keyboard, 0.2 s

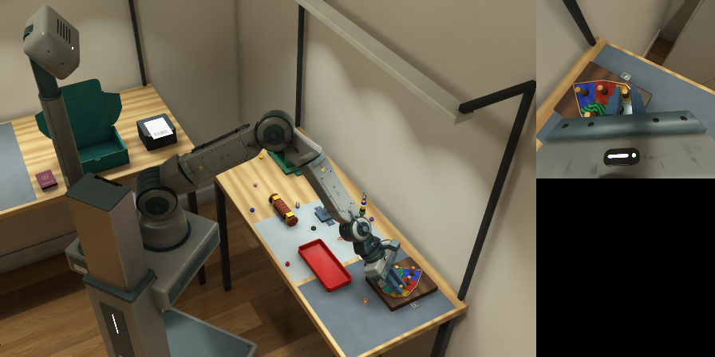R 368 1363 1086, 60 74 -31, -46 0 -89, 17. Base. Camera 1417, 0 66 75, 100 0 0

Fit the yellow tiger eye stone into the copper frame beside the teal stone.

> a5 r18 w5
